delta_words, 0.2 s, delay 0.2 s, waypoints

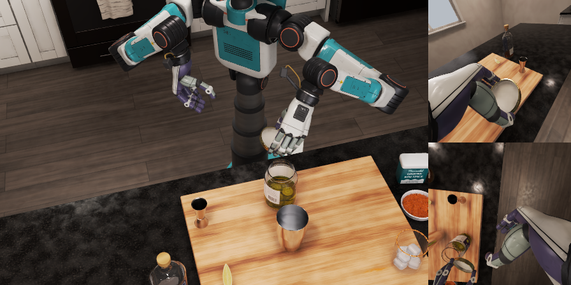R -86 1077 1124, 74 58 -34, -57 81 15, 56, tips 15 6 122, 21 77 123, 4 76 123, -13 77 120, -28 84 106. L 112 1154 1049, -42 90 13, 23 -4 97, 78, tips 15 -1 122, 21 -94 122, 3 -93 123, -12 -87 120, -28 -87 105. Camera 1380, -4 74 67, 100 5 0

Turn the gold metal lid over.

R right 58 down 35 near 19 tipaway 5 tipright 3 close 24t500518500i500491500m500493500r500493500l501491501 L left 62 up 3 away 24 tipaway 1 cw 8 tipleft 8 close 14t500481499i500509502m501508500r500500500l500499500
